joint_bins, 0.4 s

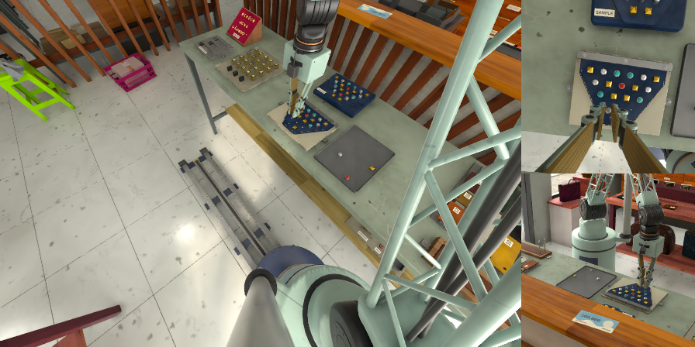R joints -37 31 110 -1 39 57, 590 419 927, -1 -2 -100, -34 -94 2, 14. Torso joints 48. Camera 34 243 1457, 38 24 -89, 52 -85 0

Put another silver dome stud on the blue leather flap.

127 132 127 128 125 129 0 128
